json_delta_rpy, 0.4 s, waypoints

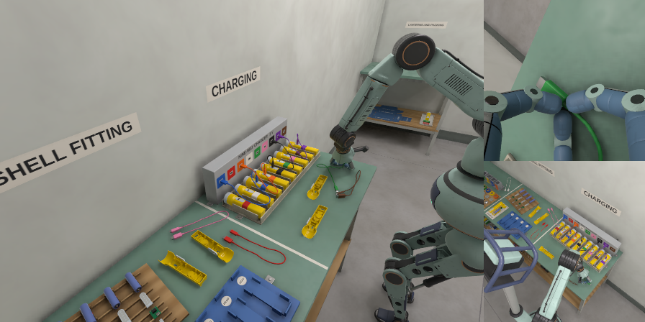R 417 0 5, 0 -54 -84, 0 84 -54, 8, tips 0 -12 132, 11 4 132, -11 5 132. Base. Camera 194 1087 679, 52 -67 -53, -81 -59 -4

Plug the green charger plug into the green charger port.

{"arm": {"position": {"x": -0.6, "y": -2.2, "z": -3.3}, "rotation": {"roll": -0.4, "pitch": 0.1, "yaw": -0.1}, "grip": 0.01, "thumb": {"thumb_x": 0.0, "thumb_y": 2.6, "thumb_z": -1.7}, "index": {"index_x": -4.3, "index_y": -1.0, "index_z": -2.4}, "middle": {"middle_x": 5.3, "middle_y": -1.2, "middle_z": -2.3}}, "base": {"forward": 0.1, "left": 1.1, "turn_left": 0.0}}
